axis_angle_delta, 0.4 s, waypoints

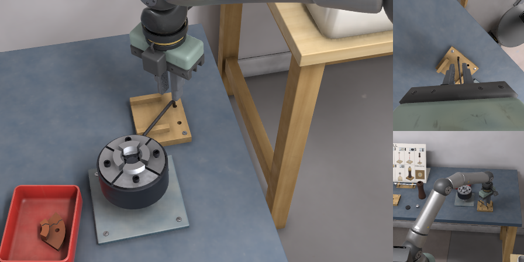R 512 -411 67, -3 -3 -100, -69 73 0, 18. Camera 638 256 768, -16 -62 -77, -97 24 1

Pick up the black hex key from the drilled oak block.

position: -0.2 -0.1 -3.5; rotation: -0.24 0.07 0.97 0.9
